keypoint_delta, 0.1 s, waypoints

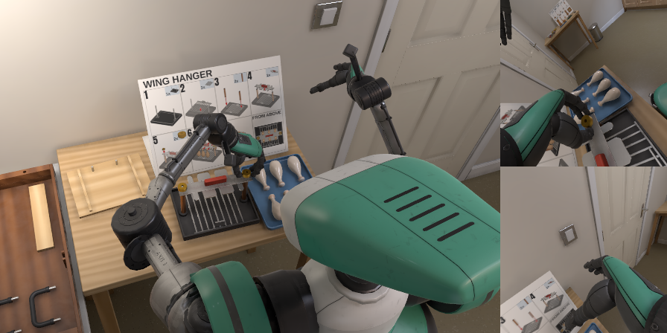R 265 827 1020, -61 64 47, 62 0 79, 96, tips 15 -12 123, 21 106 124, 4 106 125, -13 107 122, -28 104 102. L 72 1037 870, -2 100 1, -94 -1 -33, 23, tips 16 -27 125, 24 -64 125, 6 -65 125, -10 -42 56, -22 -41 51. Base. Camera 1166, 6 76 65, 100 -8 0

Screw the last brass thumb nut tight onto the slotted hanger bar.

R501500501500500496499501498i500500500r500500500 L499499499516501476490500525t500501499i500497500m500499500r500502503l500500503 B499500500
